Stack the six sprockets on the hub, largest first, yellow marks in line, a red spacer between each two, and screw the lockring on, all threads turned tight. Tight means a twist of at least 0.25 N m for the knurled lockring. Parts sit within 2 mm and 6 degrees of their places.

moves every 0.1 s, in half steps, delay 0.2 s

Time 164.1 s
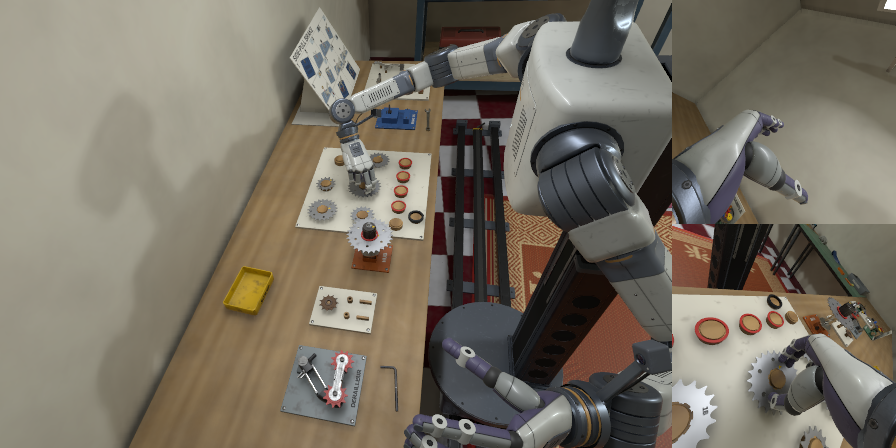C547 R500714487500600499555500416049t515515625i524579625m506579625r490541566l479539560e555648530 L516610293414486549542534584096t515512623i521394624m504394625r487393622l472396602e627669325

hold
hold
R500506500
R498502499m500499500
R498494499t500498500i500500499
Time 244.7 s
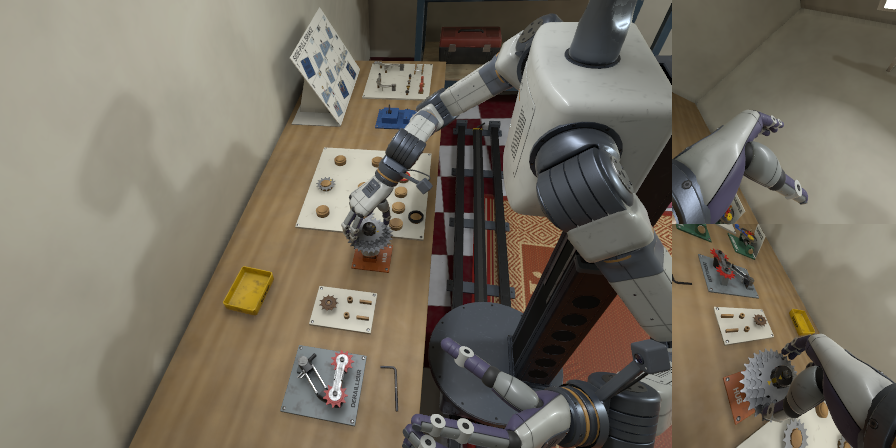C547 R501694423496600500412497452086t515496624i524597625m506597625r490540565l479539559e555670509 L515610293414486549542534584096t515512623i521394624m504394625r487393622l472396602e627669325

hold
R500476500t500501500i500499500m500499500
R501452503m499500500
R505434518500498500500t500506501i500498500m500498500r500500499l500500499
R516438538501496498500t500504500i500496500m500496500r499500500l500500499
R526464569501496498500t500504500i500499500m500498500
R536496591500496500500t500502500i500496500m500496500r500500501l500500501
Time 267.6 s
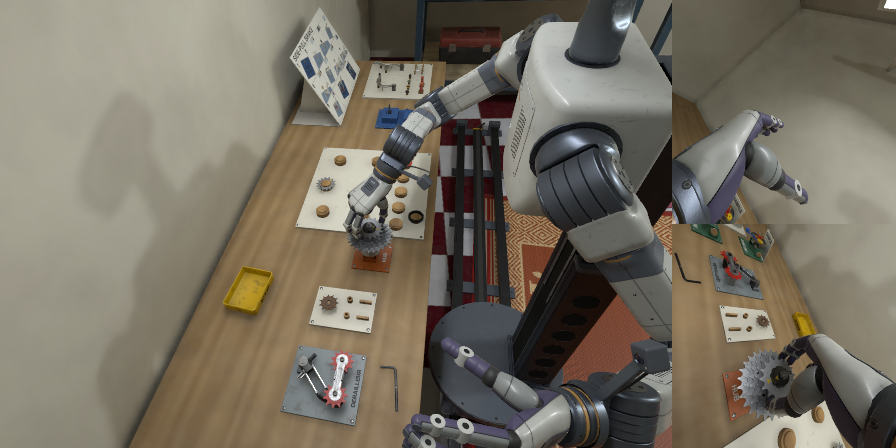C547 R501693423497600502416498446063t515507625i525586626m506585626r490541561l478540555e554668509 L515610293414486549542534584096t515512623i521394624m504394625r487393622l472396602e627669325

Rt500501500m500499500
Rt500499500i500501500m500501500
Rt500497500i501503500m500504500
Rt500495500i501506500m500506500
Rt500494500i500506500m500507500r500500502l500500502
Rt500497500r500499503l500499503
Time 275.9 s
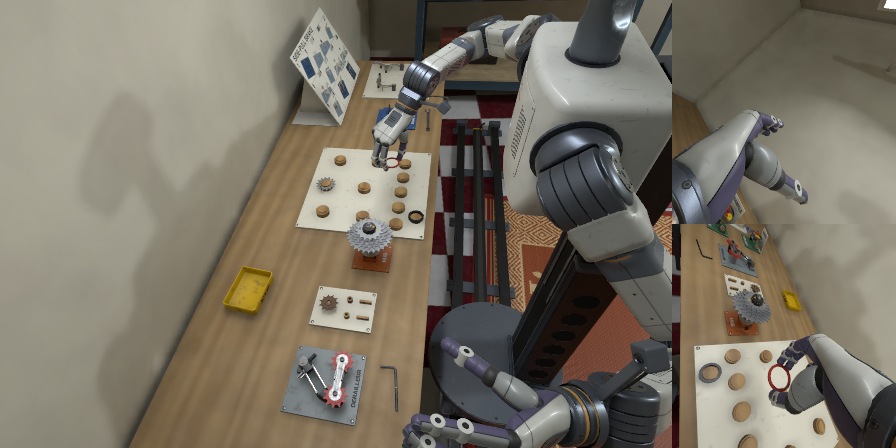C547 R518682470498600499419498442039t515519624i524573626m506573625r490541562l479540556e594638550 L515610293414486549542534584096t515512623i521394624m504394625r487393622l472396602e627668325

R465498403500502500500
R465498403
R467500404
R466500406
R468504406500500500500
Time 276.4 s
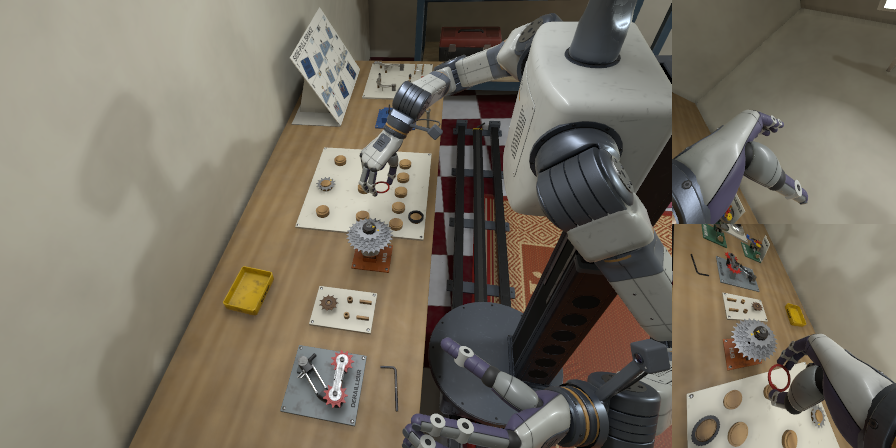C547 R508682443499600499418498442039t515519624i524573626m506573625r490541562l479540556e565659529 L515610293414486549542534584096t515512623i521394624m504394625r487393622l472396602e627668325

R470510412
R475516429
R482516452
R491510476
hold
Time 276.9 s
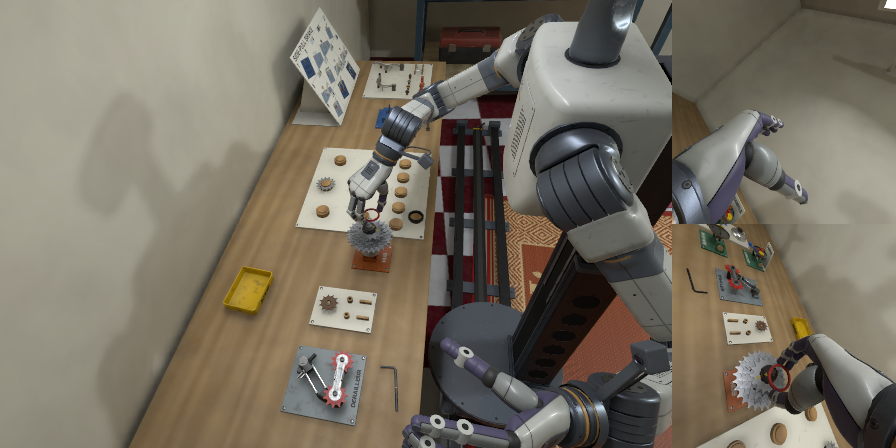C547 R501684424499600499418499442039t515519624i524573626m506573625r490541562l479540556e551665511 L515610293414486549542534584096t515512623i521394624m504394625r487393622l472396602e627669325

R500502500
hold
hold
R500512500501500503500
R502524501500500504500
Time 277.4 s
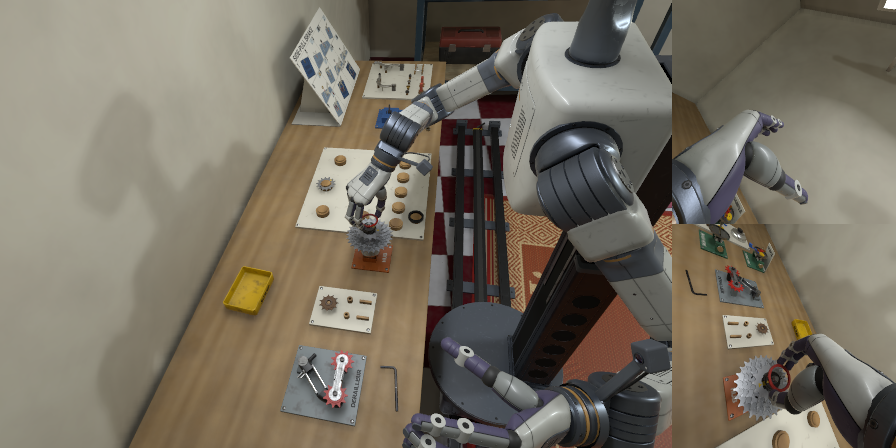C547 R501685423499600499418498442039t515519624i524573626m506573625r490541562l479540556e551666510 L515610293414486549542534584096t515512623i521394624m504394625r487393622l472396602e627669325

R502532501e514506508
R499528502
R500520500
R500510500
hold
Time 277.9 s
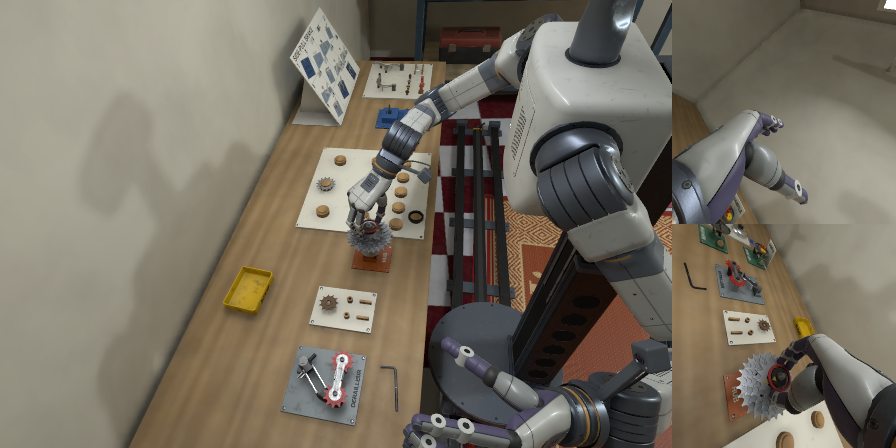C547 R501691423497600499418497442039t515519624i524573626m506573625r490541562l479540556e554667511 L515610293414486549542534584096t515512623i521394624m504394625r487393622l472396602e627669325

R502504501
hold
R499504502
hold
R497506501
R498506499
R501506498
hold
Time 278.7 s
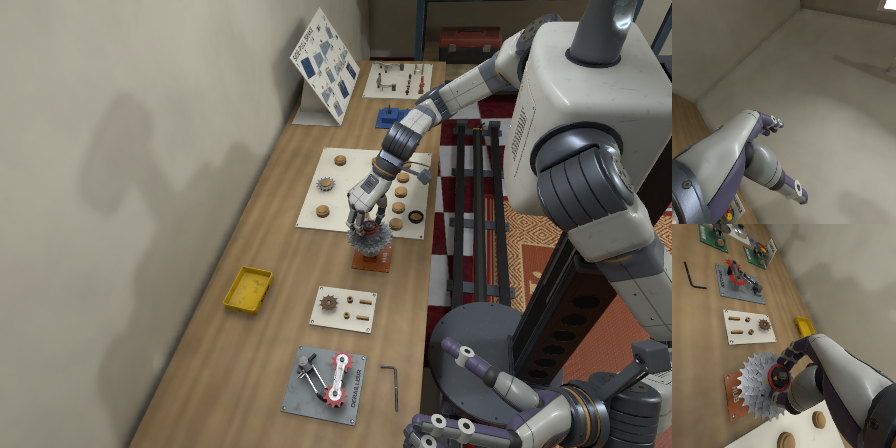C547 R501691423497600499418497442039t515518624i524573625m506573625r490541562l479540556e554667511 L516610293414486549542534584096t515512623i521394624m504394625r487393622l472396602e627669325

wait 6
R500502500
R500500500
hold
hold
hold
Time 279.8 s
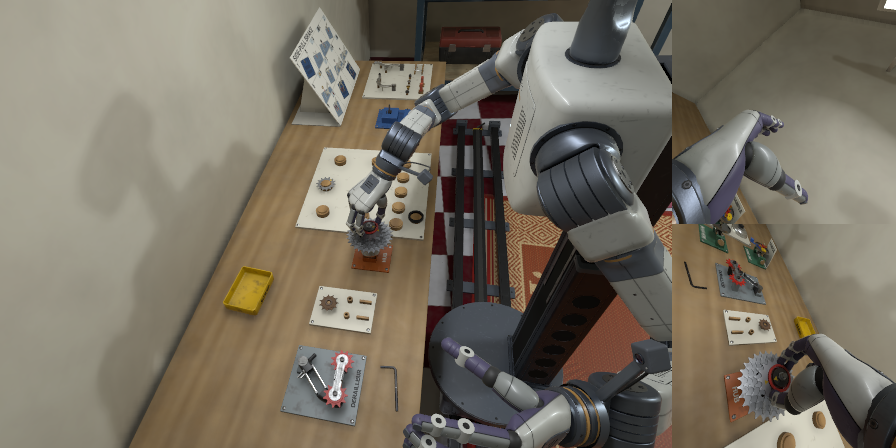C547 R501691423497600499418497442039t515519624i524573625m506573625r490541562l479540556e554667511 L515610293414486549542534584096t515512623i521394624m504394625r487393622l472396602e627669325

Rt501503500i499498500
Rt500501500i500499500m500499500
Rt500499500i500501500m500501500
Rt500497500i500503500m500503500
Rt500495500i500505500m500506500
Rt500493500i500507500m500507500r500500502l500500502
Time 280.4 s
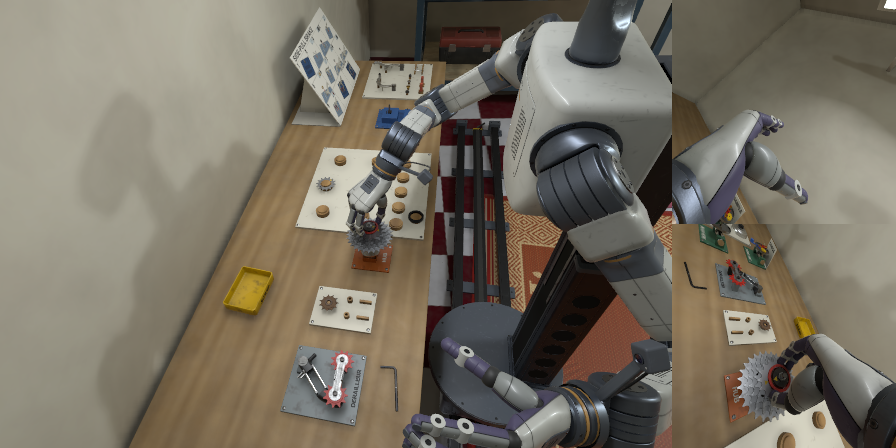C547 R501691423497600499418497442041t515518624i524574626m506573626r490541562l479540556e554667511 L515610293414486549542534584096t515512623i521394624m504394625r487393622l472396602e627669325

Rt500494500i500505500r500499503
Rt500499500r500499503l500499502
hold
Rr500500501l500500501
Rl500500501
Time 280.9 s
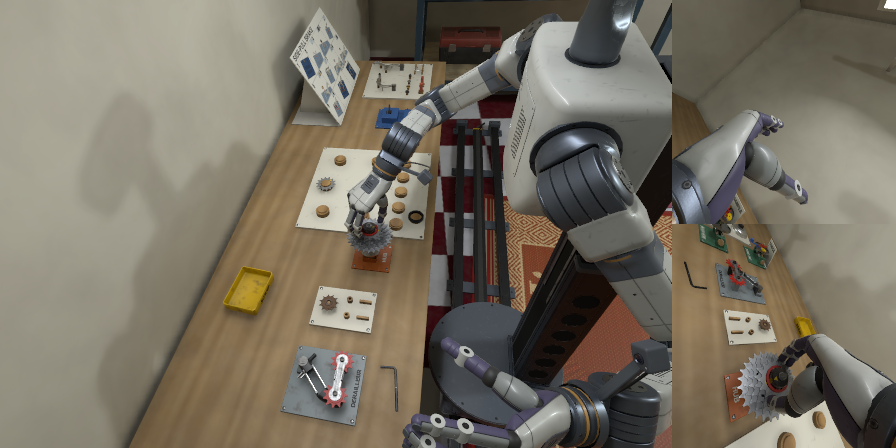C547 R501691423497600499418497442054t515512624i524581626m506581626r490540565l479539559e554667511 L515610293414486549542534584096t515512623i521394624m504394625r487393622l472396602e627669325

Rl500500501
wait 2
R499478502500496500500
R496458509500490500500t500499500i500501500m500501500
R483464538500480500500
R468490571501472498500t500498500i500502500m500502500
R457514595501470498500t500499500
R454522602500468500500t500498500i500502500m500502500
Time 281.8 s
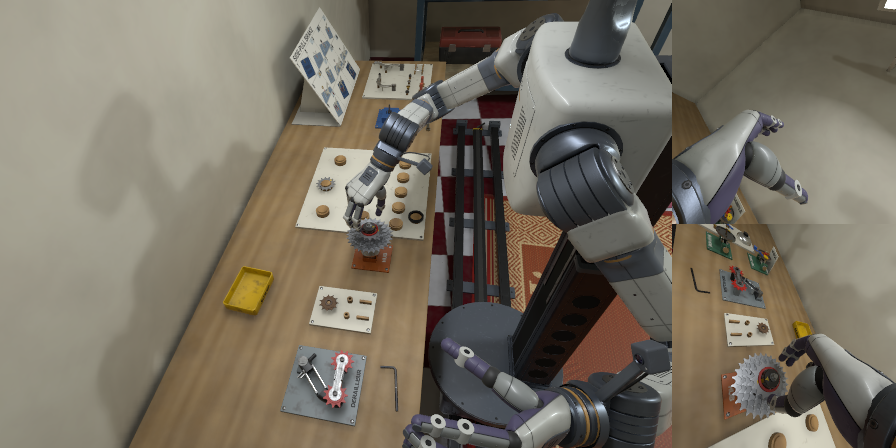C547 R500686425497600499423497437055t515512624i524582626m506582626r490540566l479539559e552663514 L515610293414486549542534584096t515512623i521394624m504394625r487393622l472396602e627669325

R453526604500468500500t500499500
R453526604500468500500t500498500m500502500
R454526602501468498500i500501500m500501500
R451526603500468500500t500498500i500502500m500501500
R452526601500468500500m500501500
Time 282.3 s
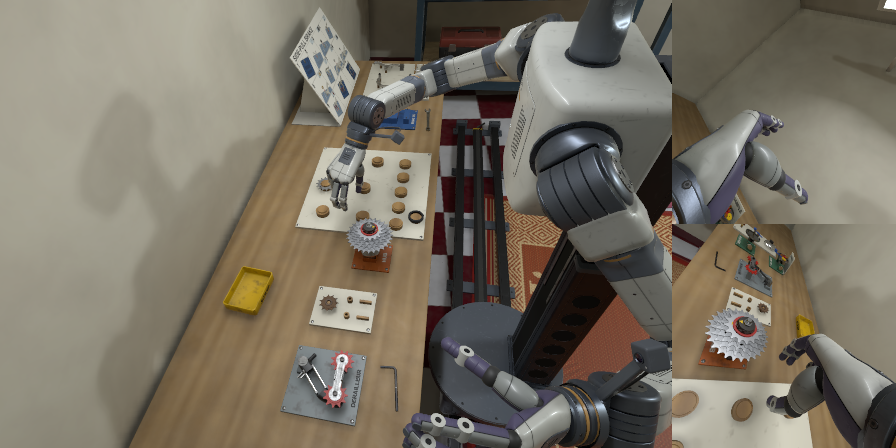C547 R488691453498600499445498417060t515510624i524584626m507584626r490540566l479539559e560652531 L515610293414486549542534584096t515512623i521394624m504394625r487393622l472396602e627669325

R454528602500468500500t500498500i500502500m500502500
R453526604501466498500
R455528600503466499500t500498500i500502500m500502500
R457536595502466501500
R463544582502468501500
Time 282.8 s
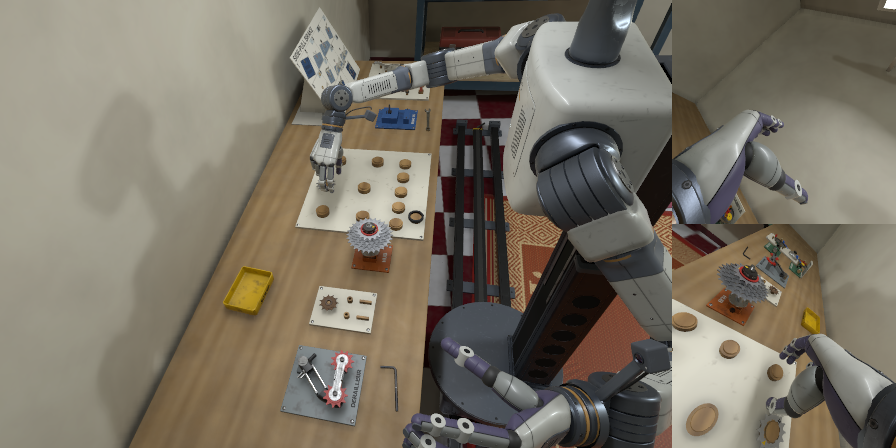C547 R476698479500600498470498405064t515507624i524586626m507586626r490540566l479539559e556649530 L515610293414486549542534584096t515512623i521394624m504394625r487393622l472396602e627669325

R476548553500474500500
R488546526503480499500
R497530507
R499510502502496501500
hold
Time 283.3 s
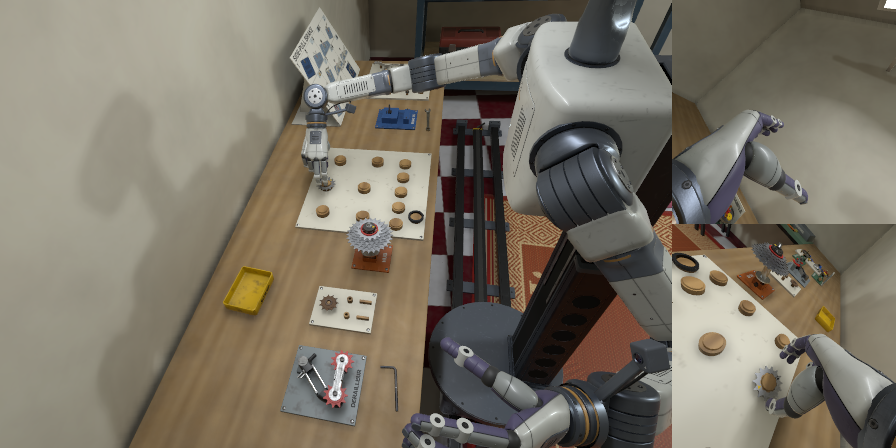C547 R470708493500600498492498400066t515506624i524588626m507587625r490540566l479539559e547649523 L515610293414486549542534584096t515512623i521394624m504394625r487393622l472396602e627669325

hold
hold
hold
hold
R500516500
R502532501
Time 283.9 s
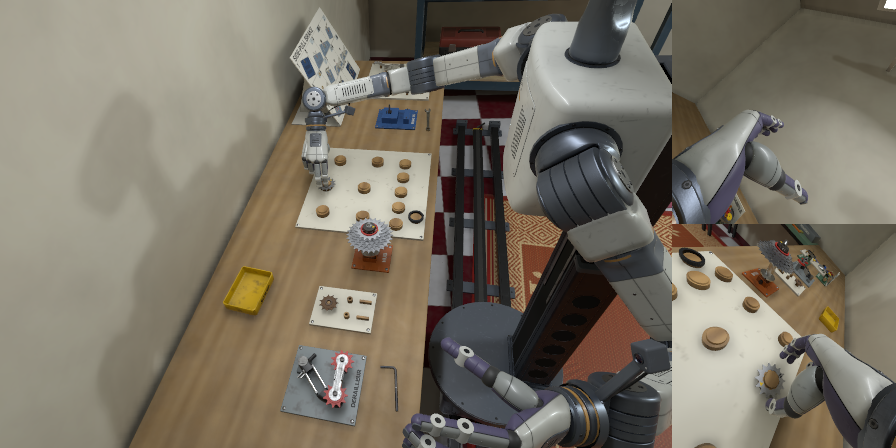C547 R469709494500600499493499400066t515506624i524588626m507587625r490540566l479539559e547649523 L515610293414486549542534584096t515512623i521394624m504394625r487393622l472396602e627669325

R502538501
R500532500
R500522500
hold
R500502500
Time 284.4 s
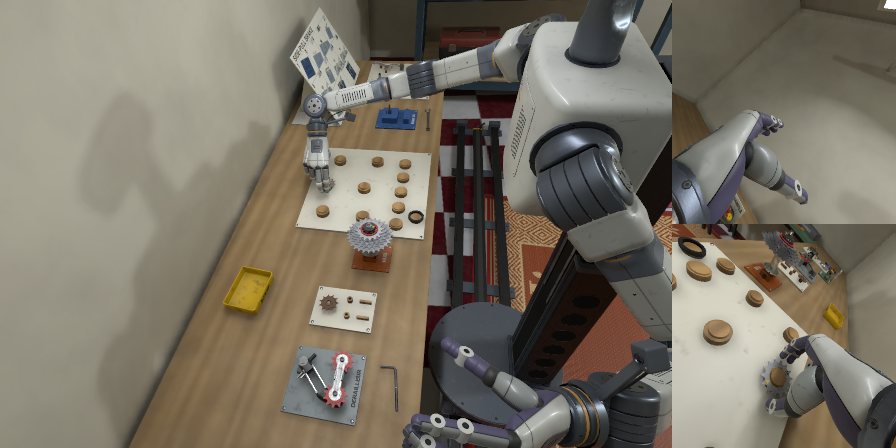C547 R470716494500600499493499400066t515506624i524588626m507587625r490540566l479539559e546652520 L515610293414486549542534584096t515512623i521394624m504394625r487393622l472396602e627669325

hold
Rt500505500i500496500m500495500
hold
Rt500505500i500496500m500495500
Rt500505500i500496500m500495500
Rt500499500i500495500m500498500
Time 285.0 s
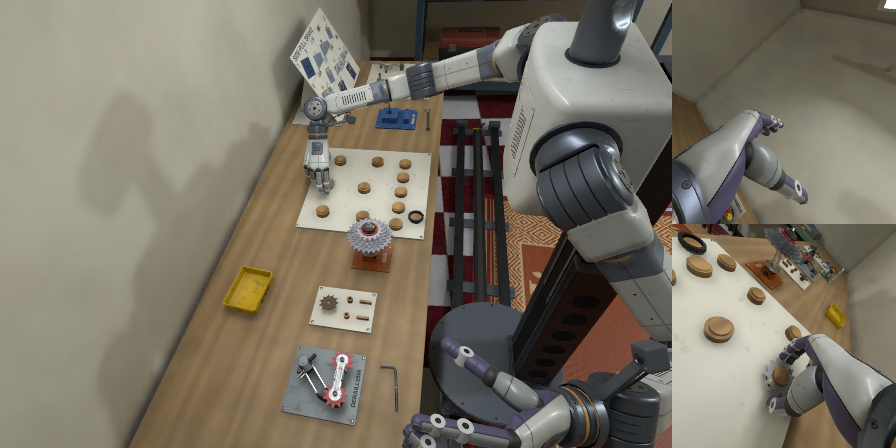C547 R470717494500600499493499400059t515510624i524585626m507584626r490540566l479539559e546652520 L515610293414486549542534584096t515512623i521394624m504394625r487393622l472396602e627669325

Rt500499500i499500500m500500499
Rt500505500i499499500m500498499
Rr500500498l500500498
Rt500505500m500497500r500500497
Ri500498500l501500497
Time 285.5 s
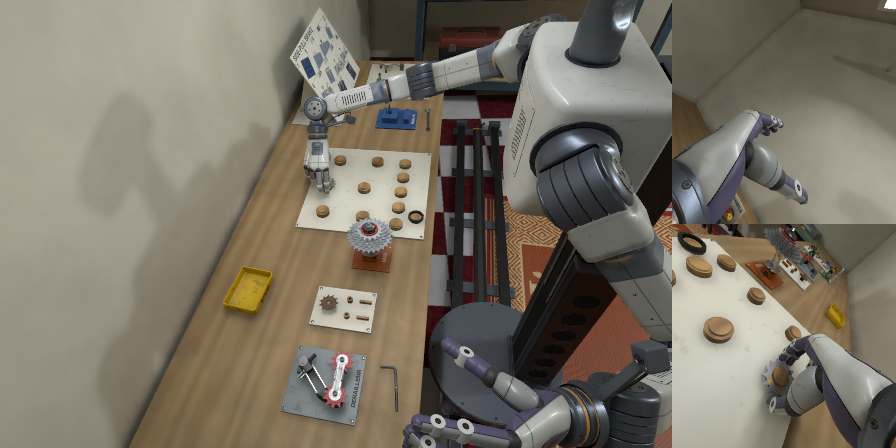C547 R470717494500600499493499400056t515511624i524582626m507582625r490540565l479539559e546652520 L515610293414486549542534584096t515512623i521394624m504394625r487393622l472396602e627669325

Rt500503500r500500497l501501498
Rr499501498l500501498
hold
R500498500
R500492500
R501482498500502500500
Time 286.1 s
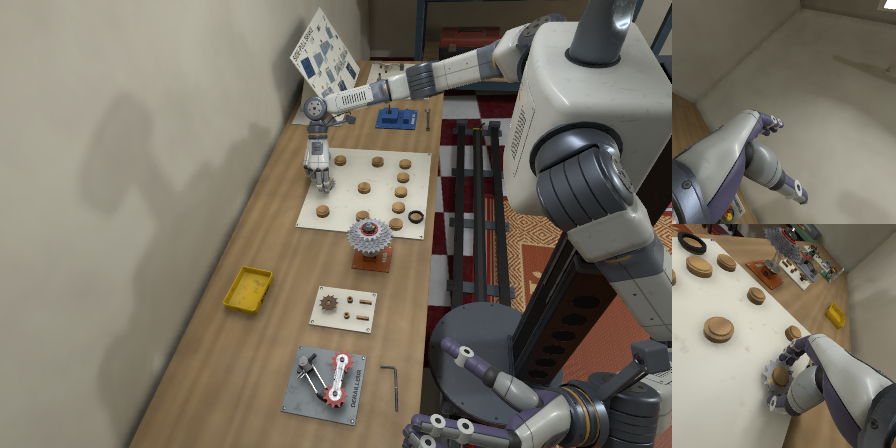C547 R470716494500600499493499400056t515511625i524582626m507582625r490541561l478540555e546652520 L515610293414486549542534584096t515512623i521394624m504394625r487393622l472396602e627669325

R502464496500510500500
R505452489500518500500
R515450467500528500500e542494543
R529454441500534500500e550498545
R538460421497538501500e552502541
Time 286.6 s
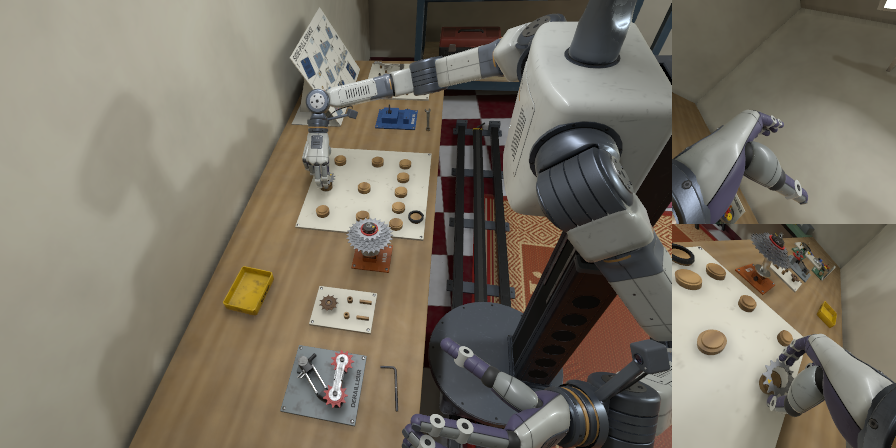C547 R470709492500600499484499401056t515511625i524582626m506581625r490541561l478540555e549651524 L515610293414486549542534584096t515512623i521394624m504394625r487393622l472396602e627669325

R540462411497540501500
R542462407498540499500
R543462405498540499500
R541462409499540502500
R542464407497542501500
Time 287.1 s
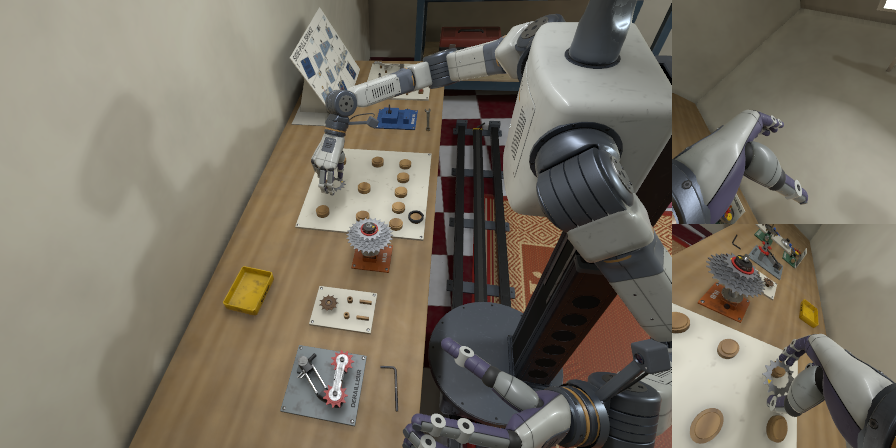C547 R480699472499600499453499412056t515511625i524582626m506581625r490541561l478540555e560651532 L515610293414486549542534584096t515512623i521394624m504394625r487393622l472396602e627669325

R541464409498540499500
R540464406498540499500
R536466415500538500500
R535470423500534500500
R525478445500526500500
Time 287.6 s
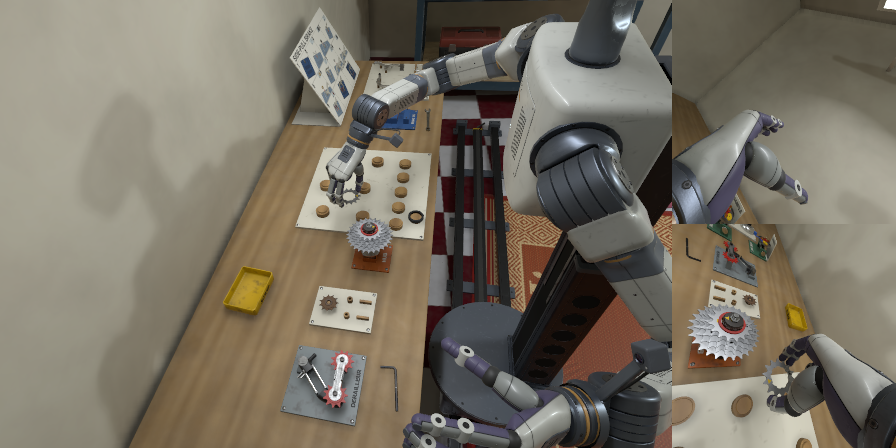C547 R491689446498600499424498436056t515511625i524582626m506581625r490541561l478540555e559655528 L515610293414486549542534584096t515512623i521394624m504394625r487393622l472396602e627669325

R516486465498516499500
R507492484498508499500
hold
hold
hold
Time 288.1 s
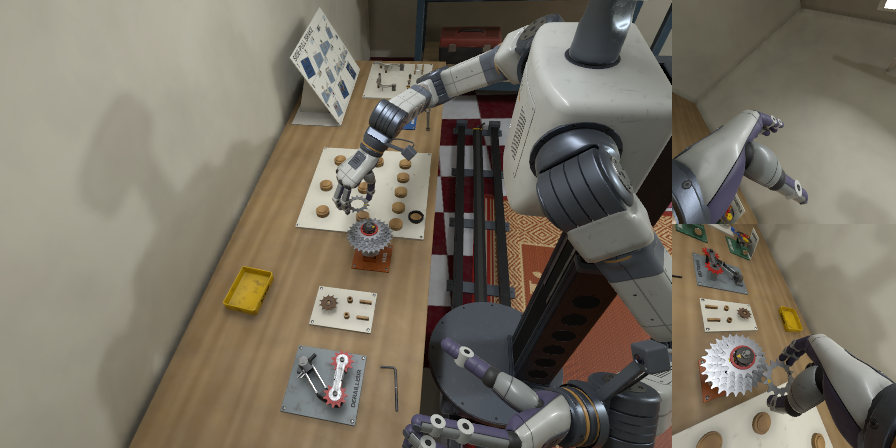C547 R495685438498600499416497446056t515511625i524582626m506581625r490541561l478540555e555659522 L515610293414486549542534584096t515512623i521394624m504394625r487393622l472396602e627669325

R506500483502500501500
R515502463
R524502443503500499500
R528502438
R525504445503500499500
R519512458
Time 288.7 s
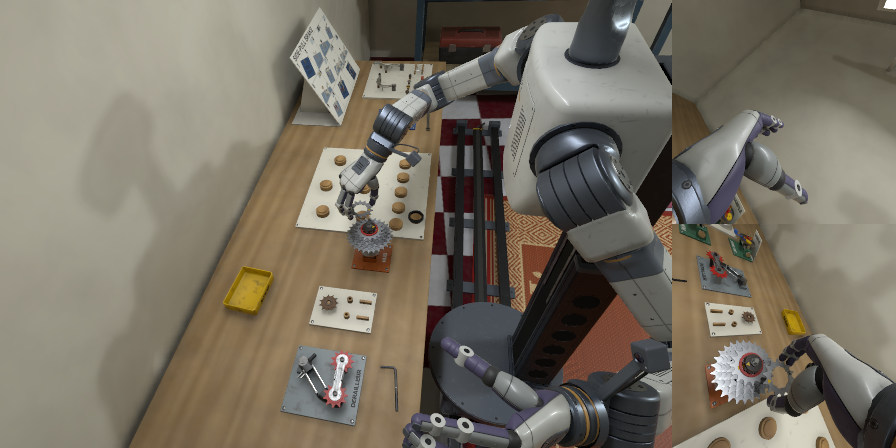C547 R498686430498600500416498446056t515511625i524582626m506581625r490541561l478540555e551662515 L515610293414486549542534584096t515512623i521394624m504394625r487393622l472396602e627669325

R510520478
R505524494
R503520499
hold
R500504500
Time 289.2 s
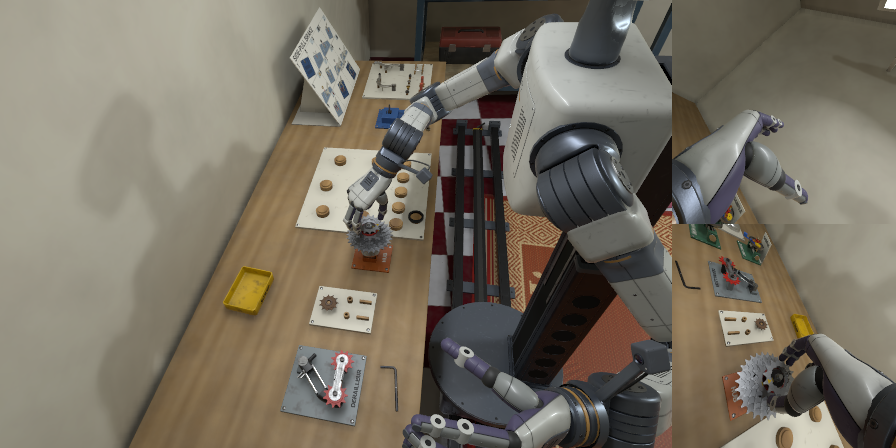C547 R501690423498600501416499446056t515511625i524582626m506581625r490541561l478540555e551665510 L515610293414486549542534584096t515512623i521394624m504394625r487393622l472396602e627669325

R499502502
R497502501
hold
R499500497
hold
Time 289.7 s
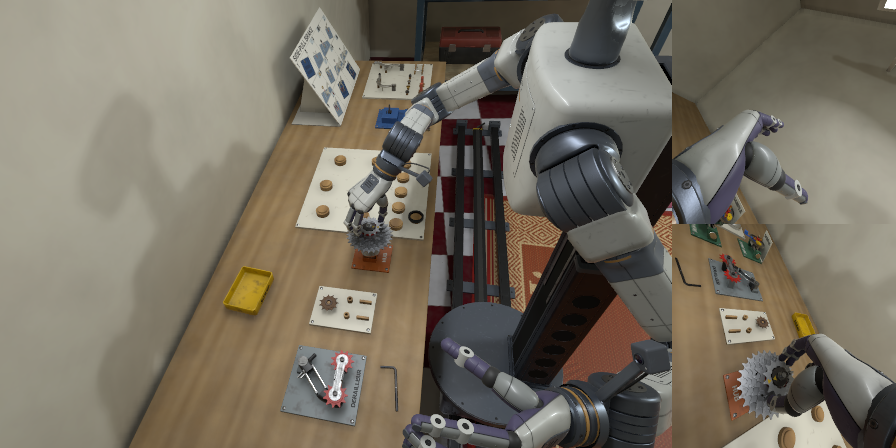C547 R501691423498600501416499446056t515511625i524582626m506581625r490541561l478540555e551666511 L515610293414486549542534584096t515512623i521394624m504394625r487393622l472396602e627669325

R503502499
hold
R502502501
R499502502
hold
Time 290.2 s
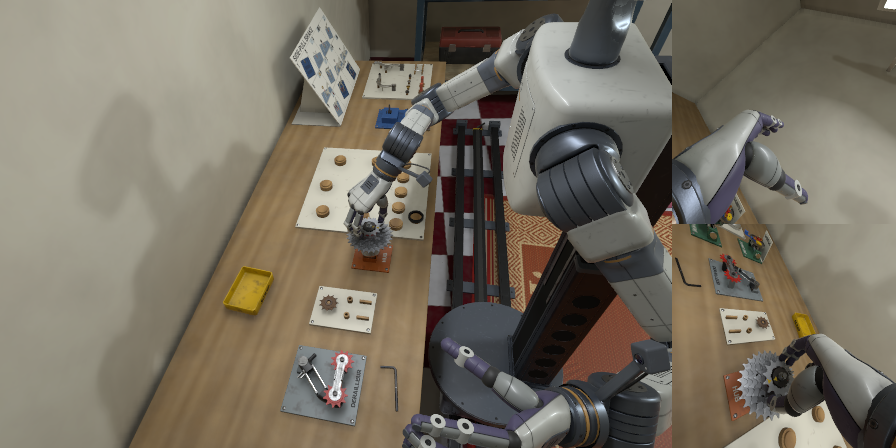C547 R501691423498600501416499446056t515511625i524582626m506581625r490541561l478540555e551666510 L515610293414486549542534584096t515512623i521394624m504394625r487393622l472396602e627669325

R500502500
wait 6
R500502500
hold
Rm500498500
Rt500501500i500499500m500499500
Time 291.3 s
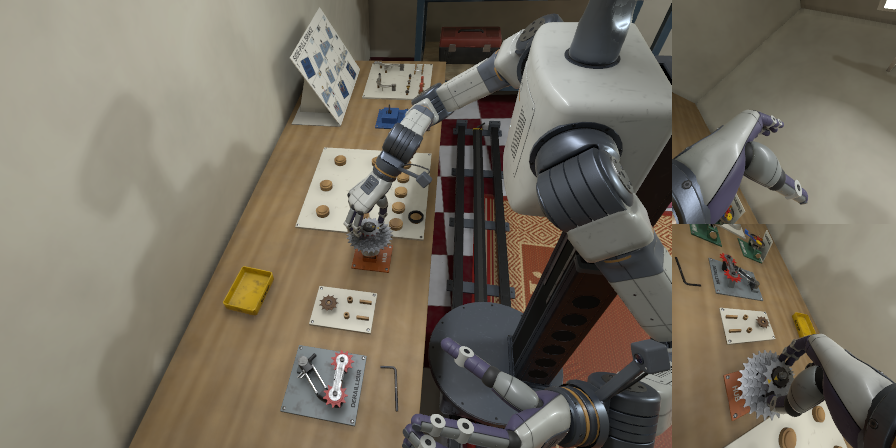C547 R501691423498600501416499446056t515511625i524582626m506581625r490541561l478540555e552666511 L515610293414486549542534584096t515512623i521394624m504394625r487393622l472396602e627669325

Rt500499500i500501500m500501500
Rt500497500i500504500m500503500
Rt500495500i500506500m500505500
Rt500495500m500506500r500500502l500500502
Rl501499503
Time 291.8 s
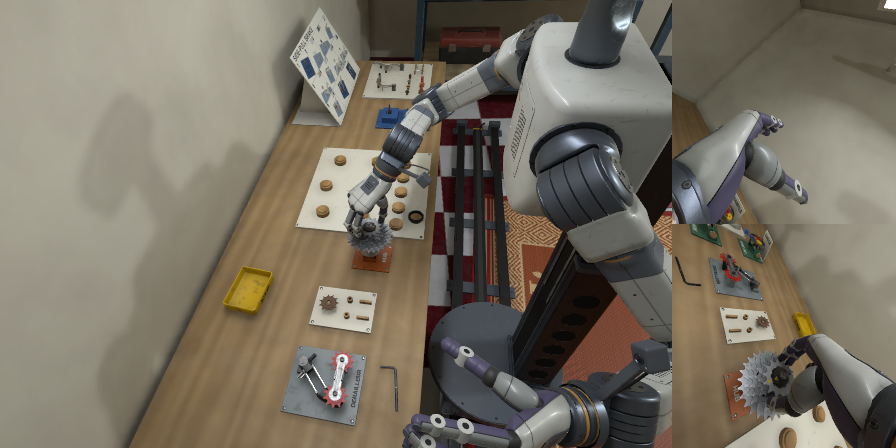C547 R501692423498600501416499446060t515509625i524585626m507584625r490541561l478540555e552666511 L515610293414486549542534584096t515512623i521394624m504394625r487393622l472396602e627669325

Rr500500502
Rr500500502l501499502
Rr500500502
Rl500500501
Rr500499501l500500501
Rr500499501
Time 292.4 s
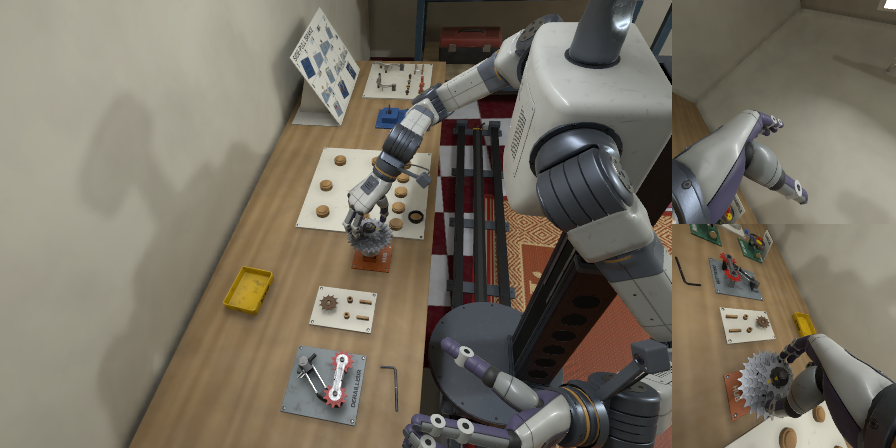C547 R501692423498600501416499446069t515505625i524588626m507589625r490540566l479539560e552666511 L515610293414486549542534584096t515512623i521394624m504394625r487393622l472396602e627669325

hold
R500488500500496500500t500503500m500498500
R500464500500490500500t501504500i500499500r500501498l500501498
R501442503500480500500t500502500i500500499r500501500l501500500
R505430504500470500500t500499500i500499500m499500500r500500501l500500501
R514442513501464498500t500499500i500499500m500499500
R525466522501462498500
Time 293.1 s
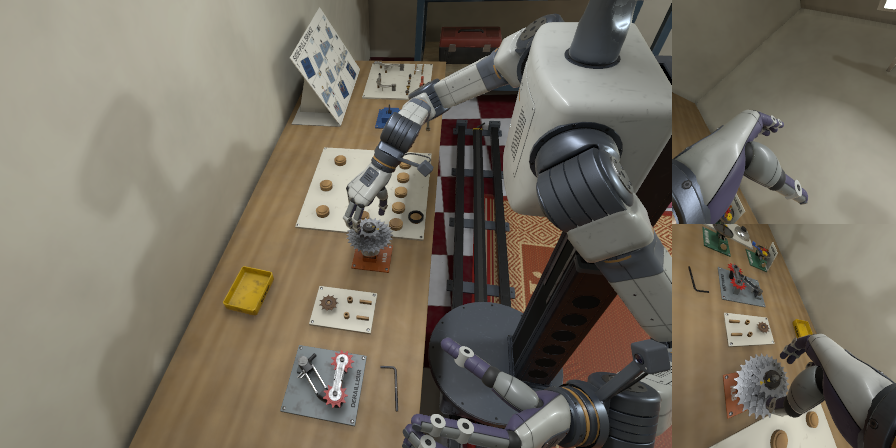C547 R502682423498600501423499436065t515507625i524587625m506587625r490541566l479539559e548661513 L515610293414486549542534584096t515512623i521394624m504394625r487393622l472396602e627669325

R535494534501460498500t500502500i500499500l501500499
R543514541498460499500t500504500i500498500m500498500r500500497l501500498
R549528546498460499500t500501500i500499500r500500499l501500500
R555536549501460498500t500503500i500498500m500497500r500500499l500500499
R558540550501460498500t500501500i500499500m500499500r500500501l500500501
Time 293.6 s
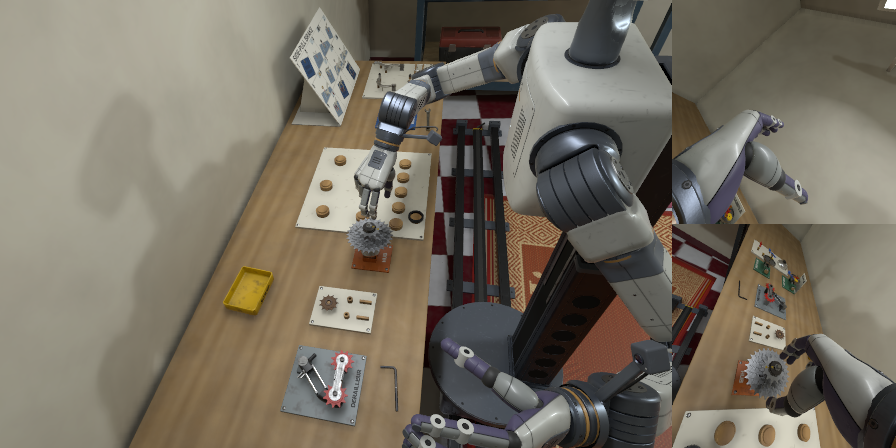C547 R509679430498600500446499416061t515509625i524586626m506585625r490540565l479539559e552656522 L515610293414486549542534584096t515512623i521394624m504394625r487393622l472396602e627669325

R558542550501460498500t500504500i500498500m500498500r500500499l500500499
R558542552499460497500t500501500i500499500r500500501l500500501
R558540552499458497500t500504500i500498500m500497500r500500499l500500499
R556544551500458500500t500501500i500499500m500499500r500500501l500500501
R552546545500460500500t500504500i500498500m500498500r500500499l501500499
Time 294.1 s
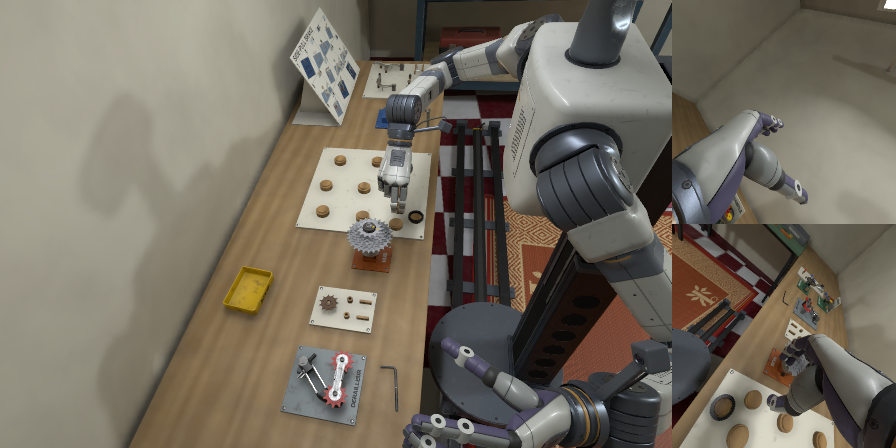C547 R525690445500600500482500402055t515512625i524583626m506582626r490540565l478539559e570651537 L515610293414486549542534584096t515512623i521394624m504394625r487393622l472396602e627669325

R543554537501460498500t500501500i500499500r500500501l501500501
R530564527501460498500t500504500i500498500m500497500r500500499l500500499
R515566516501462498500t500499500i500498500m500499500r500500501l500500501
R506558507500470500500
R500538500500482500500
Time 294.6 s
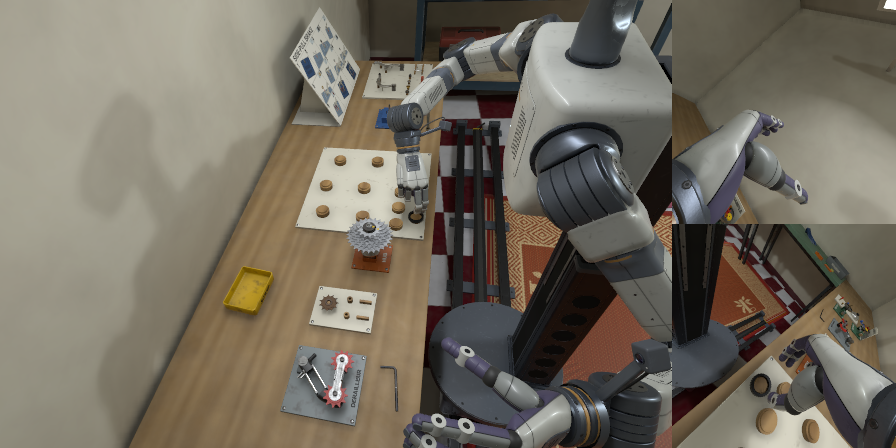C547 R535705453500600500517500401049t515516625i524581626m506579626r490540565l479539559e577651540 L515610293414486549542534584096t515512623i521394624m504394625r487393622l472396602e627669325

R500520500500492500500
R500504500
hold
hold
hold
hold
